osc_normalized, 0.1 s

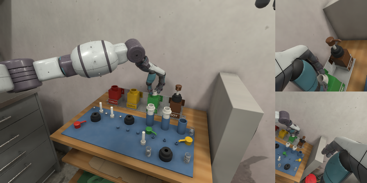R 521 -330 509, 0 0 -100, 100 0 0, 119, tips 21 -14 152, 30 130 154, 6 130 155. L 932 -36 130, 5 1 -100, -86 51 -4, 23, tips 22 -35 154, 30 -77 155, 6 -80 155. Camera 255 -270 472, 80 40 -44, 46 -89 2

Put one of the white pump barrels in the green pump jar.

[0.000, 0.000, 0.000, 0.000, 0.000, 0.000, -1.00, 0.000, 0.000, 0.000, 0.000, 0.000, 0.000, 0.000, 0.000, 0.000, 0.000, 0.000, 0.000, 0.000, 0.000, 0.000, 0.58, 0.000, 0.000, 0.000, 0.001, -0.006, -0.001, -0.001, -0.009, 0.002]
